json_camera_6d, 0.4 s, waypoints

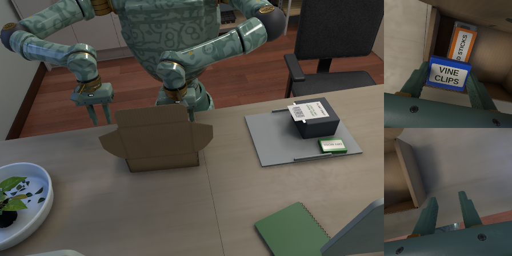R -295 -26 938, 9 81 58, -99 10 1, 34. L -35 -13 926, 9 75 66, -99 11 2, 59. Base. Camera 1510, -8 -70 -71
{"right": {"position": [-0.295, -0.026, 0.938], "rotation": [0.048, 0.577, -0.815, -0.995, 0.103, 0.014], "gripper": 0.034}, "left": {"position": [-0.035, -0.013, 0.926], "rotation": [0.057, 0.656, -0.753, -0.994, 0.107, 0.018], "gripper": 0.059}, "base": [0.000, 0.000, 0.000]}

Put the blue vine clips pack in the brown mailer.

{"right": {"position": [-0.295, -0.026, 0.938], "rotation": [0.048, 0.577, -0.815, -0.994, 0.104, 0.014], "gripper": 0.034}, "left": {"position": [-0.142, 0.011, 0.931], "rotation": [0.056, 0.652, -0.756, -0.995, 0.103, 0.015], "gripper": 0.055}, "base": [0.000, 0.000, 0.000]}
